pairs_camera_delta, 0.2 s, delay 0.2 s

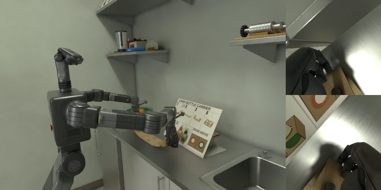R 172 310 1279, -26 69 68, 44 71 -55, 18, tips 17 24 106, 17 71 108, 6 44 74, -10 40 66, -21 39 59. L -19 258 1605, 36 86 -37, 36 -49 -79, 17, tips 17 -25 106, 17 -71 108, 6 -43 74, -10 -40 66, -21 -39 60. Base. Camera 1507, -6 -98 -19

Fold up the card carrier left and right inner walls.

R: position x=-12 y=-15 z=+16 rotation rx=-14.4 ry=+2.1 rz=-8.0 grip=-1 thumb thumb_x=+0 thumb_y=+0 thumb_z=+1 index index_x=+1 index_y=-3 index_z=-1 middle middle_x=+0 middle_y=+0 middle_z=+0 ring ring_x=+0 ring_y=+0 ring_z=+0 little little_x=+0 little_y=+0 little_z=+0 | L: position x=+10 y=-9 z=-21 rotation rx=+14.2 ry=-2.1 rz=+8.1 grip=-1 thumb thumb_x=+0 thumb_y=+0 thumb_z=+0 index index_x=+0 index_y=+2 index_z=+0 middle middle_x=+1 middle_y=-1 middle_z=+1 ring ring_x=+0 ring_y=+0 ring_z=+0 little little_x=+0 little_y=+0 little_z=+0 | base forward=+0 left=+0 turn_left=+0.0
